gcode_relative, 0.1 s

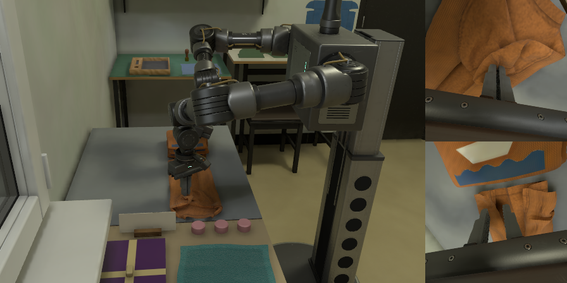R 503 -96 73, 37 3 -93, -93 -6 -38, 23. L 508 142 31, 0 0 -100, 81 58 0, 3. Base. Camera 496 1294 770, -6 -90 -43, -100 5 3

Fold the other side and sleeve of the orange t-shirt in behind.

T2 G91 G1 X-1.2 Y-0.1 Z3.0 A0.1 B-1.0 C-0.5 S5.3
